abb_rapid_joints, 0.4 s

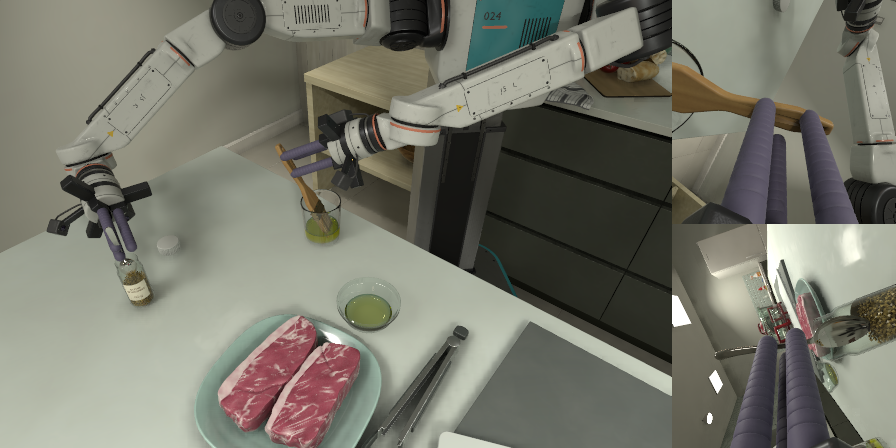R joints 128 71 -13 48 84 -92 -33, 580 -777 130, 86 46 -21, 7 -52 -85, 12. L joints 104 -21 69 69 9 -27 49, 407 -499 171, -28 -86 -44, 36 -52 78, 27. Torso joints 775. Camera 1144 -453 620, -77 3 -63, 6 100 -2
T_ROB_R: MoveAbsJ [128.3,71.1,-13.2,47.8,83.8,-92.4,-33.1], vmax, fine, tool0;
T_ROB_R: g_MoveTo 11.6;
T_ROB_L: MoveAbsJ [104.4,-20.9,68.6,69.0,8.8,-27.3,48.9], vmax, fine, tool0;
T_ROB_L: g_MoveTo 27.4;
Set_torso [775.1];

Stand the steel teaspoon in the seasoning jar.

T_ROB_R: MoveAbsJ [126.5,71.4,-11.8,47.6,84.0,-92.3,-33.7], vmax, fine, tool0;
T_ROB_R: g_MoveTo 6.6;
T_ROB_L: MoveAbsJ [103.9,-21.0,68.3,68.8,8.7,-27.3,48.5], vmax, fine, tool0;
T_ROB_L: g_MoveTo 0.0;
